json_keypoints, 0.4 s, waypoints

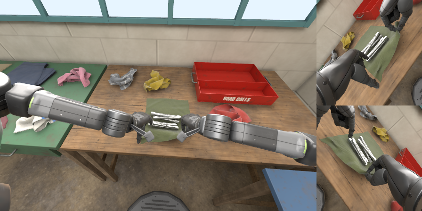R 400 -94 849, 0 0 -100, 92 40 0, 0, tips 16 42 122, 17 56 124, 7 45 63, -10 43 56, -22 42 51. L 392 87 853, 0 -1 -100, -91 41 0, 61, tips 15 6 125, 15 -97 126, 6 -43 74, -10 -40 66, -21 -39 59. Base. Head 4 46. Camera 95 6 1374, 66 5 -75, 7 -100 0
{"right": {"points": [399.9, -94.3, 968.8, 391.2, -98.1, 848.8, 409.5, -90.2, 848.8], "thumb": [16.1, 42.4, 122.1], "index": [16.8, 56.1, 123.9], "middle": [6.7, 44.9, 62.8], "ring": [-9.9, 43.0, 56.2], "little": [-22.0, 42.0, 50.9]}, "left": {"points": [391.8, 88.2, 973.3, 354.6, 104.1, 853.3, 428.4, 70.8, 853.3], "thumb": [15.3, 5.6, 125.0], "index": [15.5, -97.3, 125.8], "middle": [6.2, -43.4, 73.8], "ring": [-10.1, -40.1, 65.6], "little": [-21.5, -39.4, 59.1]}, "base": [0.0, 0.0, 0.000], "head": [0.070, 0.804]}

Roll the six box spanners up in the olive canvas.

{"right": {"points": [399.9, -94.5, 968.8, 391.2, -98.4, 848.7, 409.5, -90.5, 848.8], "thumb": [20.1, 74.3, 104.0], "index": [22.7, 24.0, 104.8], "middle": [6.7, 44.7, 63.4], "ring": [-10.0, 42.5, 56.0], "little": [-21.7, 42.1, 50.8]}, "left": {"points": [392.2, 88.1, 969.4, 357.9, 102.8, 849.4, 426.2, 71.9, 849.5], "thumb": [15.3, 2.2, 124.3], "index": [15.4, -93.6, 125.2], "middle": [6.2, -43.4, 74.7], "ring": [-10.1, -40.1, 66.5], "little": [-21.4, -39.4, 60.2]}, "base": [0.0, 0.1, 0.000], "head": [0.072, 0.804]}
